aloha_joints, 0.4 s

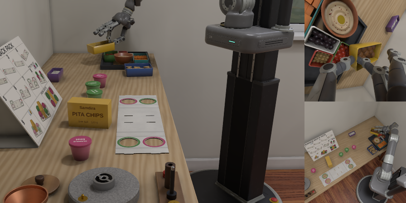R joints 80 62 -7 63 26 73 -129, 295 -698 124, 56 2 -83, 83 2 56, 0, tips 0 -13 175, 30 100 175, 0 10 178, -30 99 175. Torso joints 885. Base. Camera 1252 1098 521, -53 -77 -35, -83 56 2
[1.395, 1.074, -0.118, 1.093, 0.454, 1.273, -2.258, 0.00, 0.000, -0.013, 0.175, 0.030, 0.100, 0.175, 0.000, 0.010, 0.178, -0.030, 0.099, 0.175, 0.885, 0.000, 0.000, 0.000]

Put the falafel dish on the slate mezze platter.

[1.477, 1.042, -0.150, 1.167, 0.603, 1.127, -2.129, 0.00, 0.000, 0.010, 0.164, 0.030, 0.099, 0.175, 0.000, -0.027, 0.155, -0.030, 0.099, 0.175, 0.885, 0.000, 0.000, 0.000]
